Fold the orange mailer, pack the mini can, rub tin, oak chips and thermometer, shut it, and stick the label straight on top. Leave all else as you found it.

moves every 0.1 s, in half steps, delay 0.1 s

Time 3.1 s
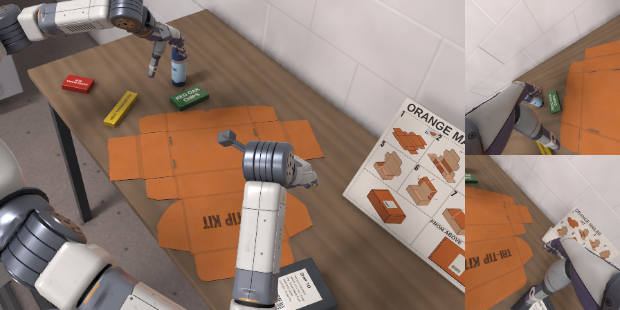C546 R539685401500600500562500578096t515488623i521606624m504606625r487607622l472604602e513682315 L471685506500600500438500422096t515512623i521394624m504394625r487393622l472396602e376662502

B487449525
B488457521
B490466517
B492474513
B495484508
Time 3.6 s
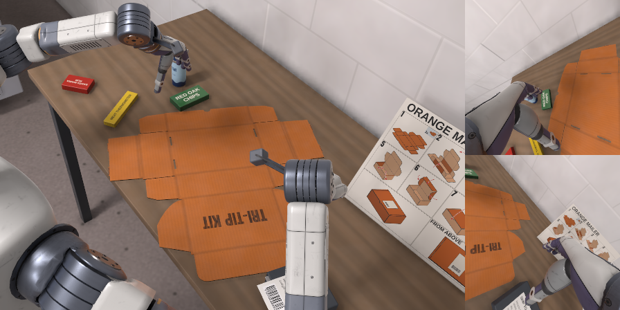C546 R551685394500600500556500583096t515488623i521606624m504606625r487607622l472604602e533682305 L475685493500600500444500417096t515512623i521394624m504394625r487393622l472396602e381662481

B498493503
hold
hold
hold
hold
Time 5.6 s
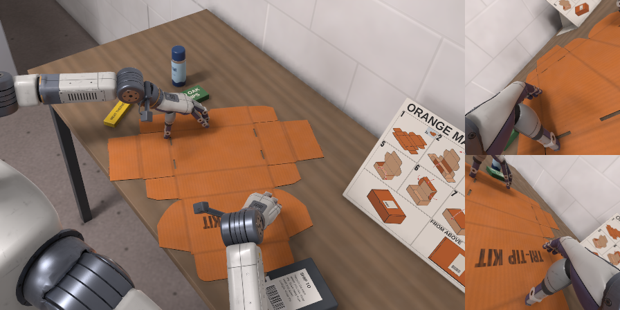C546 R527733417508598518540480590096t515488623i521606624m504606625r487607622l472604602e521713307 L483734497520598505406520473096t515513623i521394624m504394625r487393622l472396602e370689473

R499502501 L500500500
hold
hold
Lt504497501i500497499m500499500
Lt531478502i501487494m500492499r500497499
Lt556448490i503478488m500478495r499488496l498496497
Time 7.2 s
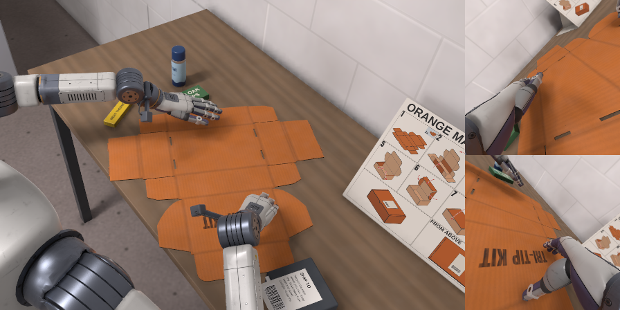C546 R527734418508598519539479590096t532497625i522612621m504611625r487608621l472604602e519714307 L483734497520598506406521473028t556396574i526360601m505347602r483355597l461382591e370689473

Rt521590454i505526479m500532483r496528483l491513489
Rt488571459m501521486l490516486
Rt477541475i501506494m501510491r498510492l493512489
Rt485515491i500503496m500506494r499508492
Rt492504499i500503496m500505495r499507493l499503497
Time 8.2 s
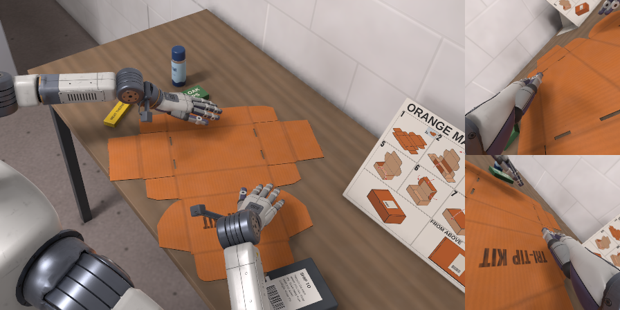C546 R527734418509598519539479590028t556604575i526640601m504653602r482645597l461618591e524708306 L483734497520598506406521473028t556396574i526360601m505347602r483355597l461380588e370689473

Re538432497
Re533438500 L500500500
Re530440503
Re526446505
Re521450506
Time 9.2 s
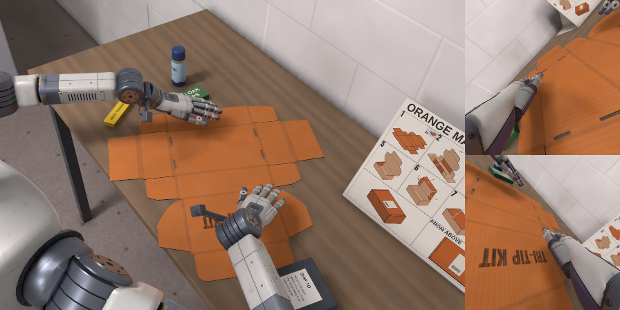C546 R527734418508598519539479590028t555604574i526640601m504653602r482645597l461620588e537685306 L483734497520598506406521473028t556396574i526360601m505347602r483355597l461380588e370689473

R501552501 L501552501
R500566503 L500568500
R500560503 L500558503e507518493
R499544501 L500544503
R499530499 L499530501
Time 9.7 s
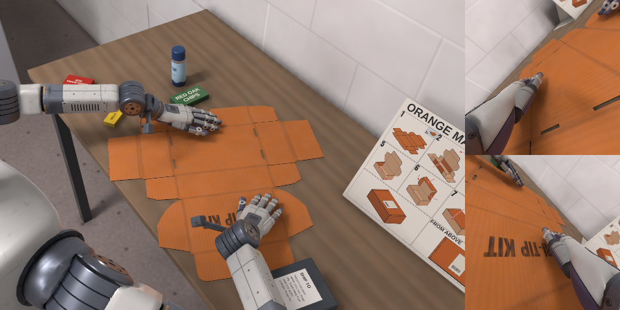C546 R527745418508598519539480590028t555604574i526640601m504653602r482645597l461620588e535689307 L483745497520598506406520473028t556396574i526360601m505347602r483355597l461380588e371693471

R500520500 L500522500
R503520500 L500518497
R515516498500496500500 L494516486500496500500
R530512497499492501500i501502497 L489514474499492501500i501498497
R544510505496490502500 L485512470499490504500i502498497m500501501
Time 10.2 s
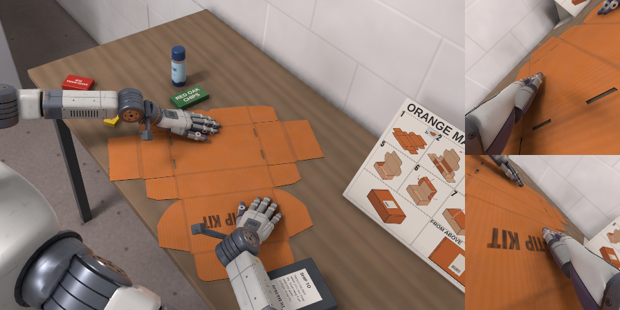C546 R528749418509597521537477590030t555604574i527643598m505655600r482645597l461620588e534691307 L483749496522597507407523471030t556396574i525357598m504345600r483355597l461380588e371695470

R547508516494490503500i500502497m499498503 L481508474499488504500
R548508528494488503500i499502497 L478508483499488504500i502499497r500501501
R542508534496488502500m498497504r500499501 L478508488499488504500i502500498m501503504r500501502
R531508526i499501497m498498503 L486508495499492504500i502499497m501504504
Ri499501497m498498502 Li501500498m501504505
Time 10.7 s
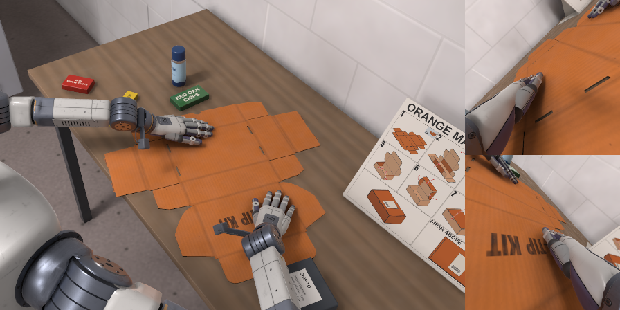C546 R538749423507597522528477593030t555604574i527644597m505655600r483645597l461620588e536689309 L478749491520598509410522462031t556396574i527356596m504344599r482354597l461380588e365699469

Ri500502496 Li501499496
Ri500503495 Lm501505506r499500500
Ri500503494m498496504 Li501497494
R507506504494500503500i500503494m498495506 L496508496497498503500i499500501
R516506512496496502500i500504492m498494506r499499502 L493508490497494503500i499500502m500506506
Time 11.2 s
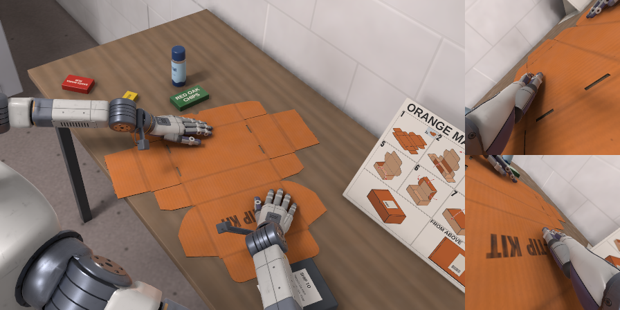C546 R539749424507597522527477593031t555604574i527645595m505655599r483645597l461621588e536689310 L478749491520598509410522462032t556396574i528354592m505344599r482354596l461379588e365700468

R526506522496492502500i500503496m498494507 L488508484497490503500i499502504m500507507
R532508530496490502500i500501499r499498502e511490535 L484508479499488504500i499502503m500507508
R535508535494488503500i500499501r500497503 L481508477499486504500m500507507
R537508537493488502500m498494507r500497503 L482508475497486503500r500502502
R536508538493488502500i500498502r500499501 L483508477497486503500m501508508
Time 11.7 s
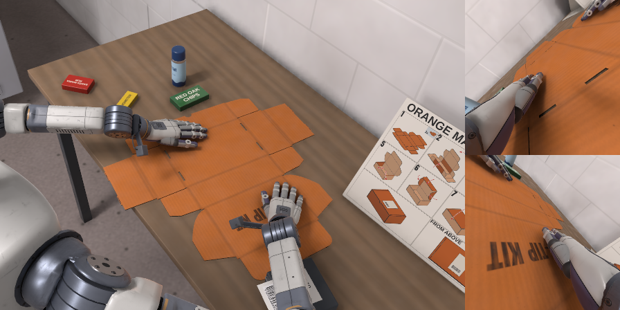C546 R545749430505597523519477595031t555604574i527646594m504654601r482645598l461621588e538687315 L475749487519598511414522454031t556396574i527356596m504345600r482354597l461379588e362703467

R533508541494488503500i500498503 L485508478497486503500r501501501
R532510543494488503500m499494507 L486508479499486504500m501506507e497510494
R532510543494488503500m499494506 L489508479497486503500
R526510534494490500500i500500499 L491508483497490503500m500506507
R514508521r500499500 L495508490497494503500m500508509
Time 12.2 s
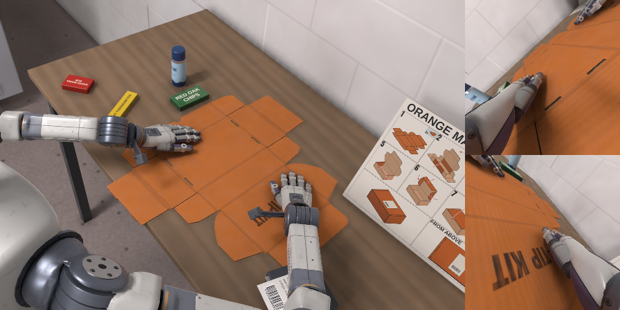C546 R552749440502597523509476597030t555604574i527644597m505654601r482645598l461621588e540687326 L472749482519597513420523445030t556396574i527356596m505346600r483355597l461379588e360706464

Rm498494506
Ri500501499m498494506r501500500 Lm499508509
Rm498494506r500501499l500499501
R500510500l500502497 L497510500m499508509
R497510494494500503500i501502497m498493507 L493510490
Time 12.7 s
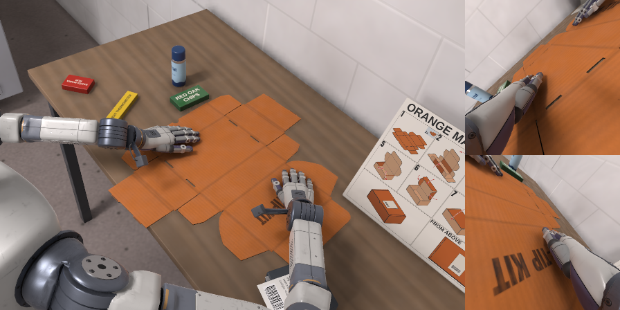C546 R553749441503597524507476597029t555604574i526644597m505653602r482644598l461620589e540687328 L472749481518597513421523444030t556396574i527356596m505346601r483355597l461379588e360707464

R494510489494498503500 L485508478497498503500l500501501
R491510483493496502500 L479508464497496503500m500508508l499498497
R491508483493494502500i500501499l499502497 L474508454496494504500
R495508487493492502500m500492509 L475508447496492504500l499497496
R500510494494492500500m501492509 L481508447497490503500m501509509
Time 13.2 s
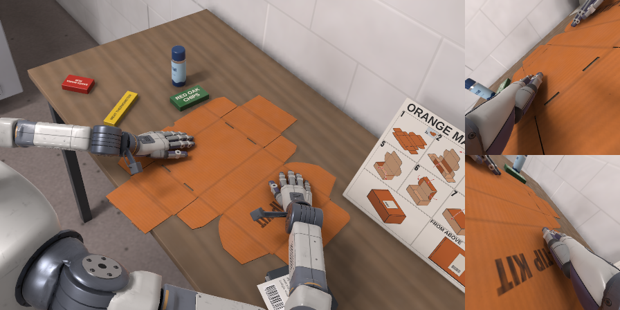C546 R552749439501597523505477597030t555604574i527644597m503654601r482645597l461621588e540687326 L468749474518597514422523442030t556396574i526356596m503346601r483355597l460380588e357709462

R501510499496494502500i500502497 L487508464
Ri500501498 Lm502509510
Rm502492509 L497508494
hold
Ri500502498 Lm502509509
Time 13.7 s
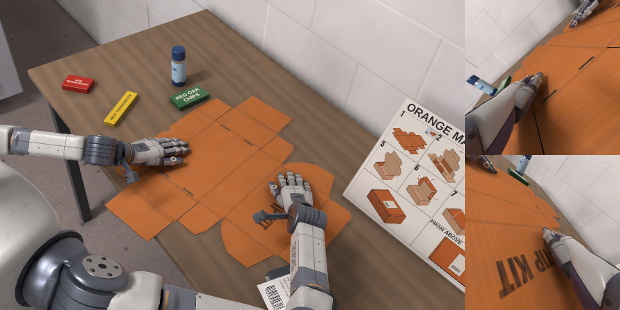C546 R552749439501597524502476597030t555604574i527643597m503654602r482645597l461620589e540687326 L466749468518597515425523439030t556396574i526356596m503346602r483355598l460380589e356712460

R500510497493498502500i500499500m502493507 L498510493496498504500m503508508
R501510496493496502500i500500499m502492508 L498510482e506500500
R503508494494494500500 L496510469496496504500m503509509
R501508493494494500500m502492508 L493508458497496503500m503510510
R501510490494492500500 L492508449497494503500
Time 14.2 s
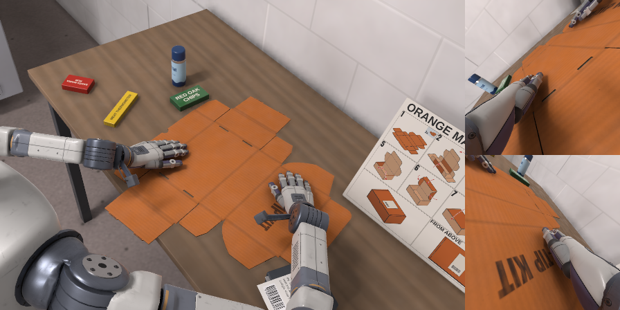C546 R552749438500597524500476597029t555604574i527643597m504653602r482645597l461620589e540687326 L465749465517597515426523437030t556396574i526356596m504346601r483355597l460380589e357712459

R501510490493492502500 L492508447496494504500
R501510490493492502500 L494510448496494504500
R502510491494492500500 L494510448496494504500
R501510493494492500500 L494510456
Lm504510509
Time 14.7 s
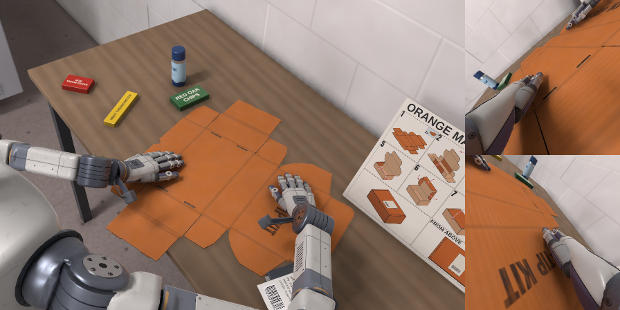C546 R553749436499597523494477597029t555604574i527643596m505653602r482645597l461620589e540687325 L464749454517597516430523432030t556396574i526356596m504346602r483355598l460380589e358718455

L500508489
L500508497496500504500m504510510
hold
hold
R494510497 L494510489e500498503
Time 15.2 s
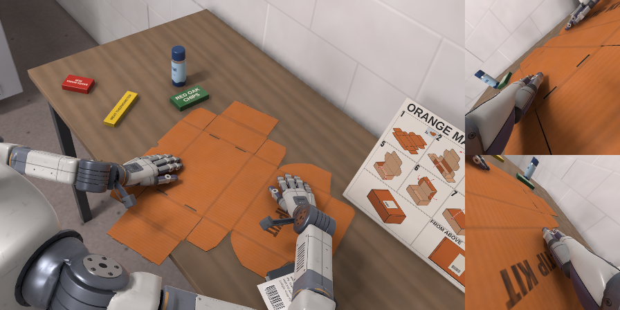C546 R553749436499597523493477597029t555604574i527643596m504653602r482645597l461620589e539687325 L463749452517597516431523431030t556396574i526356596m504347602r483355598l460380589e359719454

R487510496494496500500 L485510481496500504500e497500500
R479510497494494500500 L478508471496498504500e491506495
R476510497494492500500 L472508466496496504500e491510489
R472510498493492502500m503492509 L467510462496494504500e489512485
R470508500493492502500 L467510462496494504500
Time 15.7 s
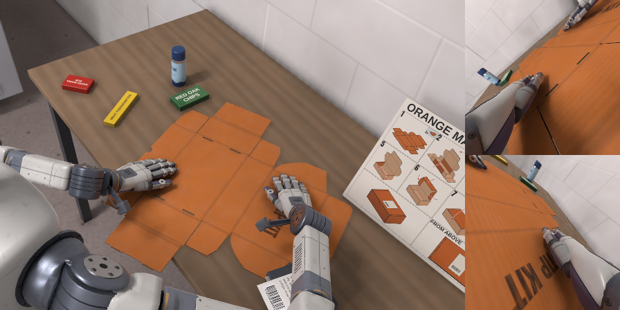C546 R549749436498597524491476597029t555604574i527643596m503653602r482645597l461620589e540687324 L459749446516597516432523430030t556396574i526356596m506347602r483355598l460380589e358720453

R468508503494490500500m504492509 L469510460496494504500
R470510503494490500500 L470510462496494504500m500510510
R479510502m505493507 L479508473m499510511
R489510500m505492508
Lm499511511
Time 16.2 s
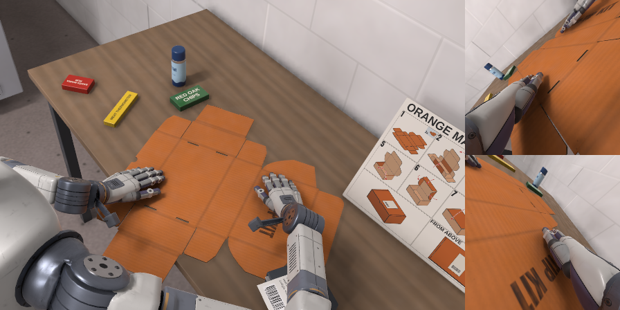C546 R544749436497597523486477596029t555604574i527643596m504654602r482645597l461620588e539687324 L453749439516597517436523427030t556396574i526356596m506346602r483355598l460380589e355723449

Lm499509509
Lm499509509
R494510500 L496510496496498504500m499510510
R492510500494494500500 L494510489496496504500m499510510
R487510502m505492507 L491510481496496504500m498510510
R487510502493492499500 L488510472496494504500
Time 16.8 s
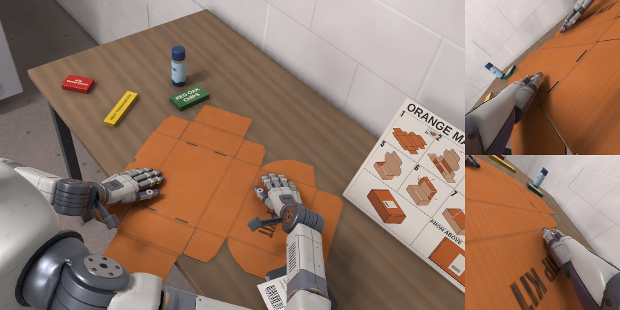C546 R543749436496597523485476596029t555604574i527643596m504653602r482645597l461620588e539688324 L453749438515597518437523426030t556396574i526356596m505346602r483355598l460380588e356724448

R487510502493492499500 L489510474
Rm503492508 L494508483m500511510
Rm502493508
Lm502511510
Lm502511511
R497506500m501492508 L499504499m502512512
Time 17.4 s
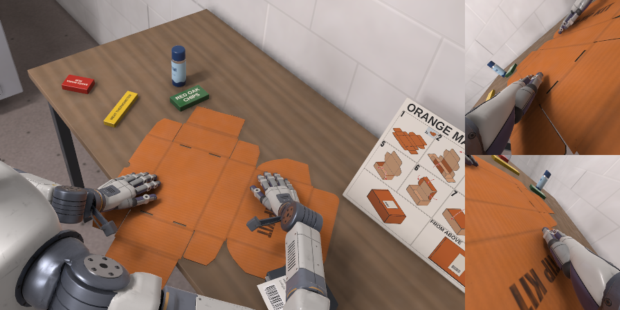C546 R542749437496597523482477596029t555604574i527643596m506653602r482645597l461621588e539688325 L451749434514597518438523425030t556396574i526356596m503347601r483355598l460380588e357726445

R497486500 L499486499m503512512e510494509
R496464499e510474498 L500464500m503511511e519490515
R488454492496504499500m500494506 L509454511497506503500l500498497
R479454481497512500500m499501500 L519454526499512501500m501505505
R460472463497524500500m498506494e499482453 L538470554499524501500m499493493
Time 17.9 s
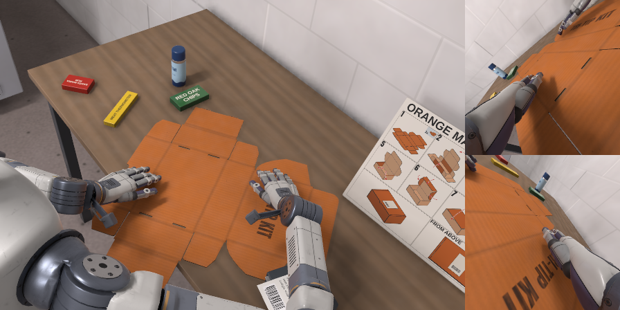C546 R540742436497598521484479596026t555604574i527643596m506646609r482645597l461621588e540684324 L452742435514598516436521426025t556396574i526356596m506357612r483355598l460379588e359725448

R444486451497534500500m498507493e492496444 L553486576499534501500m499491491
R431496445500540500500e488502440 L562496589500540500500
R431496445500540500500 L565496592499540499500m499495495
R431494445501540501500 L565496592499540499500
R433496446500542500500 L565496592499542499500m500498498e509442544
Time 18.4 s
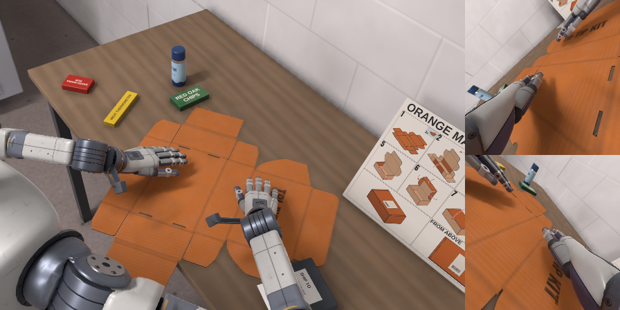C546 R526739424503598520512480597029t555604574i527643596m504653602r482645597l461621588e539682311 L466739453516598511417520447029t556396574i526356596m504348603r483355598l461380588e359713459

R433496446500542500500 L565496592501542499500e519440542
R436500449500540500500 L563500591501540499500
R450518460501532501500 L548518572500530497500
R468538473500520500500 L530538547500518497500
R485548486 L515548522
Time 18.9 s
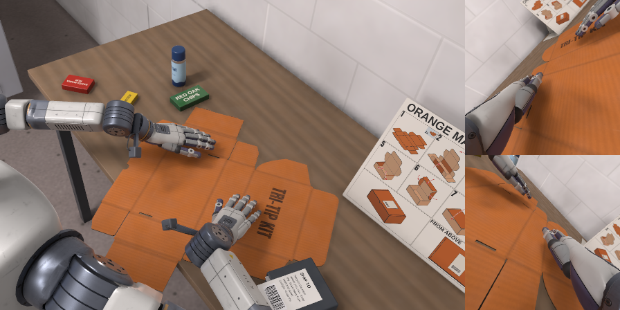C546 R512741412509598519542479588029t555604574i527643596m504653602r482645597l461621588e536688306 L480741473519598505405520475030t556396574i526356596m505347602r483355598l461380588e364701468

R494544495 L506546508501504499500
R500538500500500500500 L501538501
R501530499 L497530497500500500500
R513516498500496500500 L492516485500494500500
R528510496499490501500i500499501m501499501 L483512474499488501500m500502502
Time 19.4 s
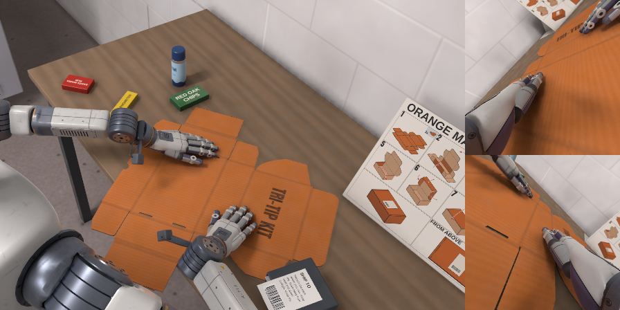C546 R511749411510598520543478587031t555604574i527644596m504656599r482645596l461621588e533693306 L481749474521598505405522477031t556396574i526356596m504345599r483355597l461380588e365703466

R532508497496486502500m500498502r500500501 L474508466499486501500m500503504r500501501
R525506499496486502500m499497503 L466506469500486503500m501503504
R513506501496488502500i499499502m499496505r500499502 L458506472500486503500i501501501
R505506507497488503500 L452506475499486504500m501504505
R505506515496486502500i499498503r500499501 L451506477497486503500m500504505r500502502e460508490
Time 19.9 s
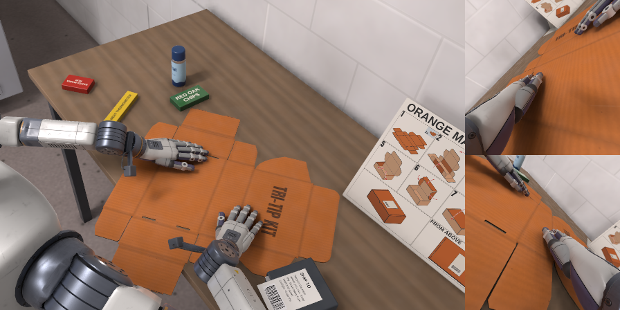C546 R515749410508597521533477592031t555604574i527644596m504656599r482646597l461621588e534688303 L474749467521597508408522467032t556396574i527355596m504344599r482354596l461380588e360709463

R509506522496484502500m500495505r500499500 L451506477497484503500i500502502m500505506
R512506528496482502500m500495506 L452506472497482503500m500506506
R514506529494482503500i500499501r500499502 L455506472499482504500m500506507
R511506521494488503500i500499501m500495506r501498502 L471508481499488504500
Rr500499501 L486508492m501506506r500502502
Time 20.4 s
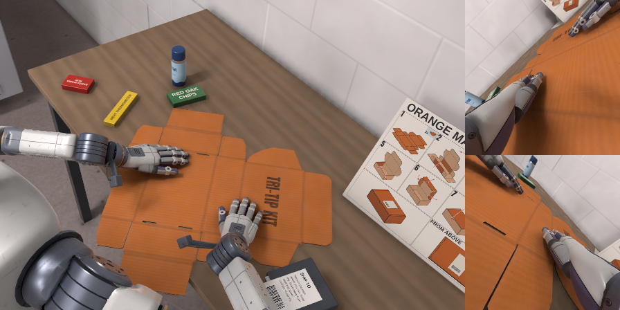C546 R517749416505597522521477595030t555604574i526643597m504655601r482646597l461621588e535687305 L463749461520597510414522455030t556396574i527357597m504345600r482355597l461379588e351712459

Rm500495505
Rm501495505r500501498l500499500 Lm501506507
Lm501506507r500502503
R503510503494498503500r500501497 L495508490497496503500i500501502r500501502
R507510507494492503500r500501497l499504495 L489508476497492503500m501507508r500502503
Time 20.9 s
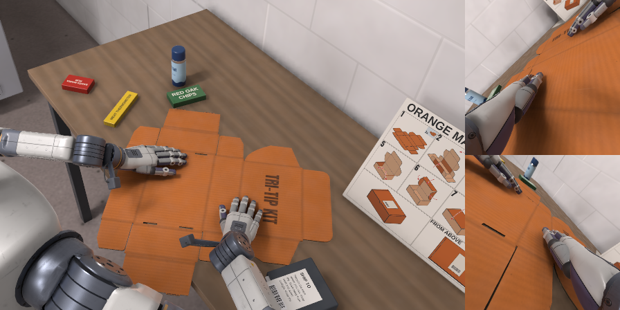C546 R518749416505597523519477595029t555604574i526643598m504653602r483644599l461618591e536687306 L462749461520597511414522454030t556396574i527357597m504345600r482355598l461379588e349713458

R510510509493488502500i501500500r500502497 L484508461497488503500r500501502
R513510512493484502500m500495505r500502496 L481508450497484503500i500501500m501508508r500501501
R512510514493482502500r500502496 L479510446499484504500i500501501m501507507r500502502
R511510515493482502500i500500499m500495506r500501496 L479510443497484506500i500501500m502507507r501503503
R511510515493484502500r500502495 L479508443496484504500i500501501m502507508r501500500e510526474
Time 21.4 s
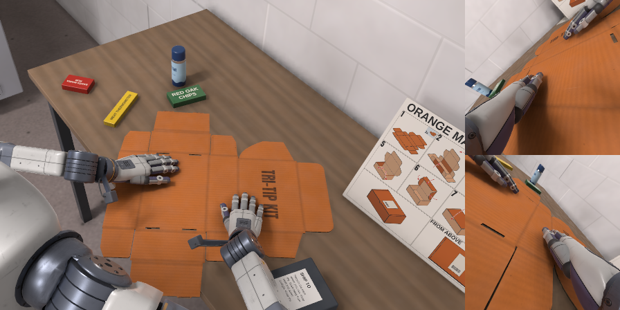C546 R520749419503597523508476597029t555604574i527643597m504653601r483644599l461620589e537685307 L458749451519597514420523444030t556396574i527357597m503346601r482356598l461379588e349718453

R511508515493482502500 L479508443496484504500m503508508r501501501e512528473
R511508515493482502500i500499501r500501499 L479510443497484503500e516528468
R511508515493482502500m501494507r500500502 L479508443497484503500r501501501e516532465
R509508514494486500500 L482508451496486504500m503508508e513526471
Ri500499502m500493508r500499503 Lm503508509
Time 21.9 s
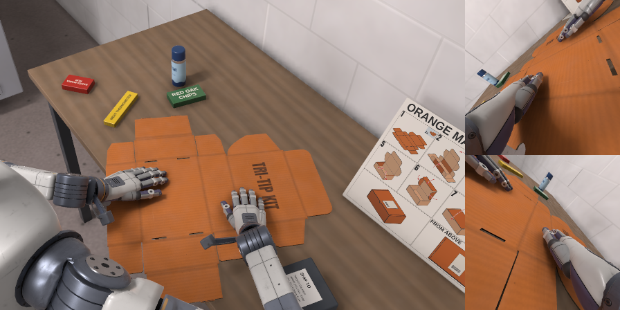C546 R522749422499597523494477597030t555604574i527643596m505655601r482646595l461620588e539682311 L454749438517597516429523434030t556396574i527357597m504346601r483355598l461379588e351725446

Ri499499502m499494507
L497508497i501500500
Ri499501500m498493507 Lr500501500
R503508503 L500508497m502509509l500501500
R510508512493498502500 L505508494497496503500r499500500
R519508523493494502500e510492534 L514508488497492503500l499498497
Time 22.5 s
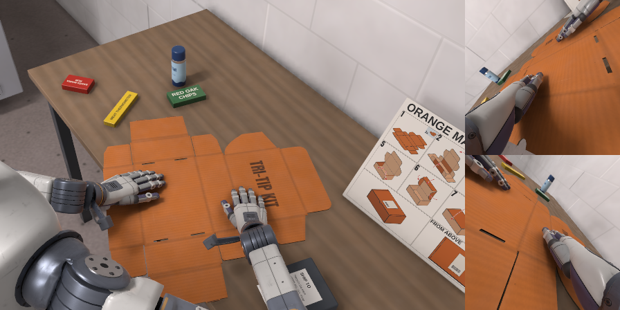C546 R522749423499597524492476597030t555604574i526644597m505654602r483645598l461620588e539682312 L453749436516597516430523432030t556396574i527357597m505346601r483356597l461379588e352727444

R530510536493490502500i500501499 L521510484496490504500i499500500l499496495
R533510544494488500500m497494506 L526510483496488504500m501509509
R535510548493488499500 L529510486496488504500
R533508550493488499500i501501499m496494507 L531508490496488504500
R532508551492488500500 L531508496496490504500
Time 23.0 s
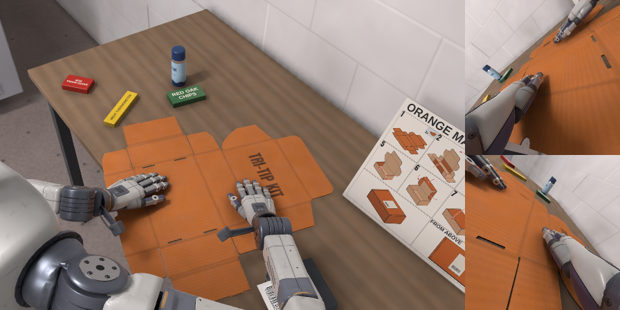C546 R527749431497597524484476596030t555604574i526645596m506654601r483645598l461621588e541681320 L458749434515597517437523426030t556396574i527357597m504346601r482355597l461380589e361731439

R530508550493490502500 L530508497496490504500
R521508533493494502500m496493507 L520510499m503509509
R511510515494498500500
hold
R504510501 Lm504509510
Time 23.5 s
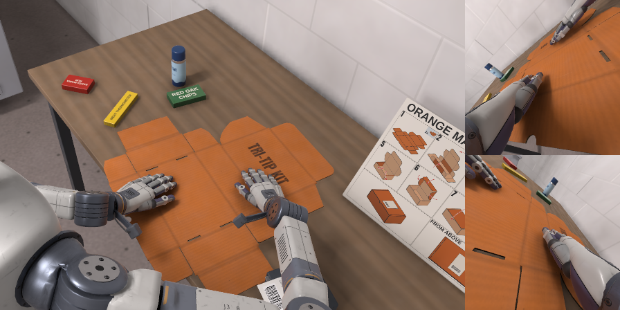C546 R532749440495597523477477594030t555604574i527645595m505654602r483645598l460621588e541683329 L463749433514597519442523422030t556396574i526357597m503346602r482355597l461380588e368733436

hold
R509508508 L506508503496500504500
R512510519494498500500 L512508508496498504500m504509509
R516510536494496500500 L518510513494496503500m504510509
R515510549494492500500m497494507 L519510518494494503500e519494503
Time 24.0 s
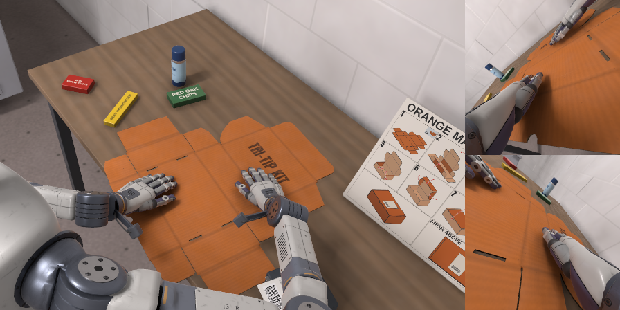C546 R533749441495597523477476594030t555604574i527645595m504653602r483645598l460621588e541684330 L464749433514597519443524422030t556396574i526357597m505347602r482355598l461380588e369733436

R514508556493492499500 L519510518494492503500
R514508559493492499500m498494507 L519510518495490506500m501509509
R514510559494492500500 L522510515495490506500
R515510557494490500500m499493507e486508571 L526510513496490504500m500509509
R513510548494492500500m499494506 L523510510494492503500m500509509
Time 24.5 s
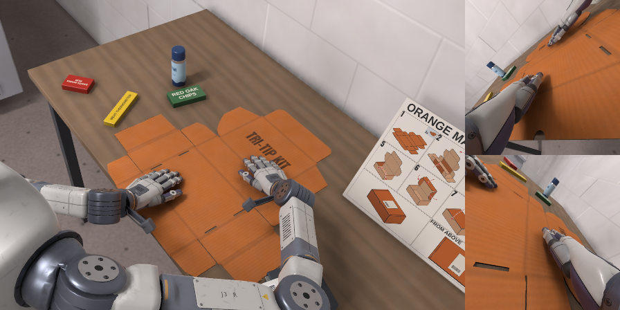C546 R536749453494597523470477593030t555604574i527645595m503654602r483645598l460621588e539688343 L468749437512597520448523418029t556396574i526357597m506347602r482355598l461380588e375733436

Rm500494506 L514508508m500509509
R505510510m500494506
R503508503493500499500
Lm500509509
L500510503
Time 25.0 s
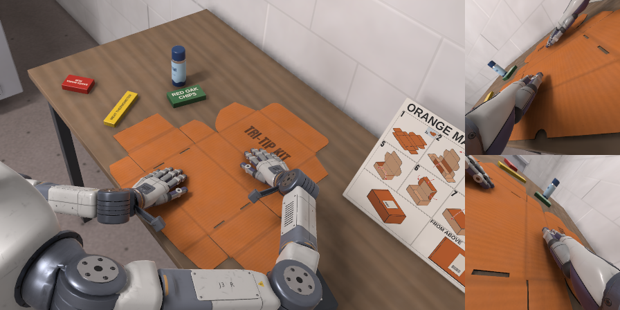C546 R537749459492597522467476591030t555604574i527645595m504653602r483645598l460621588e537689350 L471749438512597520451524416029t556396574i526357597m505347602r482355598l461379588e378733435

L500510500
R496510507496496499500 L501510493494496503500
R492510512496492499500m500494506 L503510481494492503500
R484510518494488500500 L504510472494488503500m501508509
R481510518493486499500 L506508467494488503500
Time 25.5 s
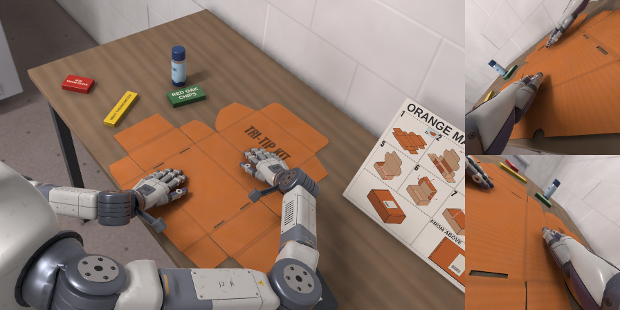C546 R537749460492597522465476591030t555604574i527645595m503653602r483645598l460621588e537690351 L471749437511597521454524415030t556396574i526357597m504346601r482355598l461379588e379733434

R485508513 L505508474m502509510
Rm502494507
Lr501500500
R499510501m503494507 Lm503510510
Rm503495506 Lm504510511
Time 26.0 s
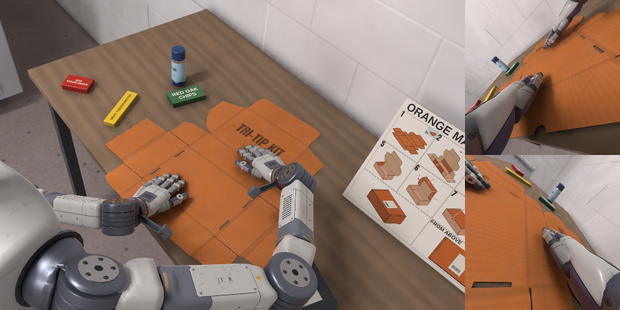C546 R534749462491597522460477589030t555604574i527645595m503653602r483645598l460621588e535690354 L472749432510597521459523412030t556396574i526357597m503345601r482355597l460379588e383734430

R497510503494496497500 L502508491496498504500i501500500
R495510506494492497500m503495506 L508508483496496504500
R495510506493492499500m503495505 L510508480496496502500m505512511
Rm503494506 L508508486496498502500m505513512
Rm503493507 Lm505512511
R499508501496498499500r500498502l500499500 Lm505511510
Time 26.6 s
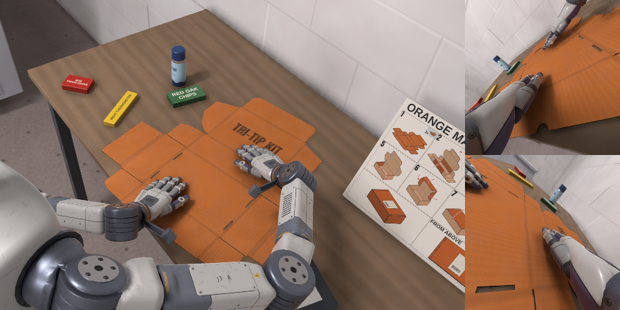C546 R534749463490597521457477587031t555604574i527645595m504654601r483645597l460621588e535691356 L473749430510597521462524411030t556396574i527356597m503346601r483355597l460379588e386735427

hold
Rl500502497
R499504501r500500499 L500504497m505511511
R500486500r500501498 L500486497m505512511
R499462499 L501464499m505512512e516490512
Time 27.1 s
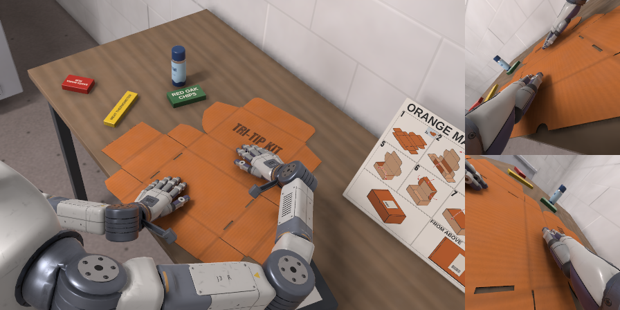C546 R534749463490597521457477587030t555604574i527645595m504653602r483644598l461620589e535691356 L473749430509597521462523411030t556396574i527356596m504346601r483355597l460379588e386735427

R498446485494496497500r500501499 L499450501494508503500m504511510
R493438466496492496500m500501499 L490448507496518504500m501506505
R484444434494486495500m498505495r500500501 L478452518497534506500m497493494
R475448412494482495500m498505494e528456425 L467458527499550507500m496491492l500501500
R472452398491480495500e523460416 L460462534499562507500m496491492
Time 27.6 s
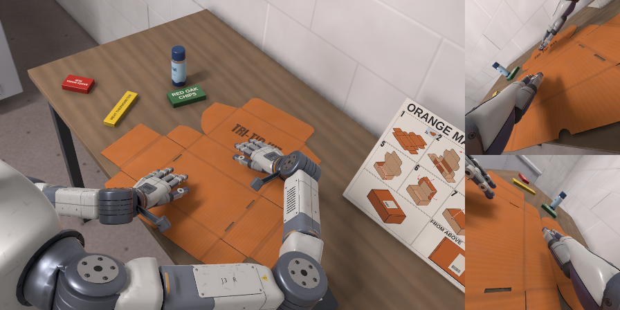C546 R532737456492598517452481586029t555604574i527645595m506650606r483646597l461620589e539684349 L472739431509598518451520415024t556396574i527356597m508358612r483355597l460379588e386732433

R472452395491480495500e518462413 L459462536498566509500m498494494l500498497
R473452394491480495500r500500499e512464416 L460462534498566509500
R473452394491480495500 L460462534498564509500
R473452394490480496500r500499500 L460464534498564509500
R472452395493480496500 L462464536498566509500
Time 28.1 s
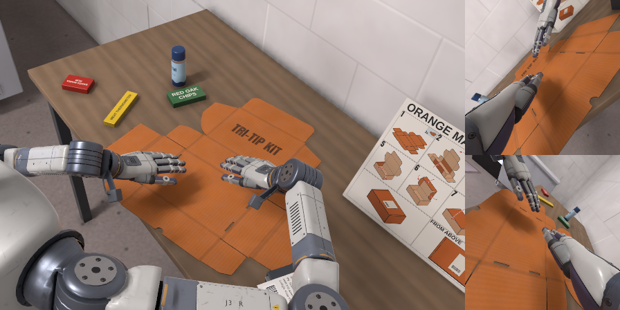C546 R526726431495599510438489578030t555604574i527645595m505653602r483645597l461620589e543674328 L462730439509599512413514452030t556396574i527356597m504347602r483355597l461380589e368723451

R473452394493480496500r500500501 L462466536495566509500
R473454394491480495500 L460466534495564509500
R473452394491480495500 L462466533496564510500
R473456402491480495500 L462464533498564509500
R482470434494486497500r500500499 L463464534496564507500
